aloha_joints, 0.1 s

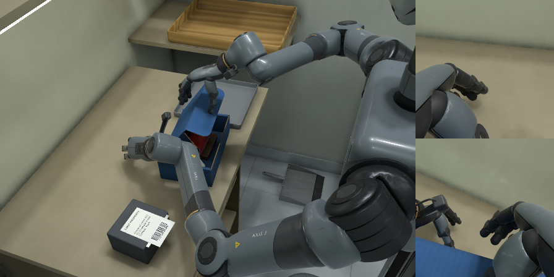R joints 34 68 -39 134 39 -70 77, 549 -144 209, 12 23 -97, 99 -6 11, 70, tips 16 4 124, 28 90 125, 6 90 125, -16 90 121. L joints 45 19 -55 75 17 -43 102, 696 -75 54, 15 -67 -73, -95 -30 8, 93, tips 17 8 123, 28 -100 125, 6 -103 125, -18 -103 121. Torso joints 662. Base. Camera 145 615 880, 32 -65 -68, -91 -41 -4
[0.780, 0.329, -0.962, 1.303, 0.291, -0.755, 1.776, 0.97, 0.017, 0.008, 0.123, 0.028, -0.100, 0.125, 0.006, -0.103, 0.125, -0.018, -0.103, 0.121, 0.598, 1.192, -0.677, 2.338, 0.674, -1.229, 1.335, 0.73, 0.016, 0.004, 0.124, 0.028, 0.090, 0.125, 0.006, 0.090, 0.125, -0.016, 0.090, 0.121, 0.662, 0.000, 0.000, 0.000]

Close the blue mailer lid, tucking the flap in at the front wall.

[0.775, 0.329, -0.963, 1.312, 0.287, -0.759, 1.777, 0.98, 0.017, 0.010, 0.123, 0.029, -0.103, 0.124, 0.006, -0.103, 0.125, -0.018, -0.103, 0.121, 0.595, 1.193, -0.678, 2.338, 0.669, -1.226, 1.335, 0.72, 0.016, 0.005, 0.123, 0.027, 0.090, 0.125, 0.006, 0.090, 0.125, -0.016, 0.090, 0.121, 0.662, 0.000, 0.000, 0.000]
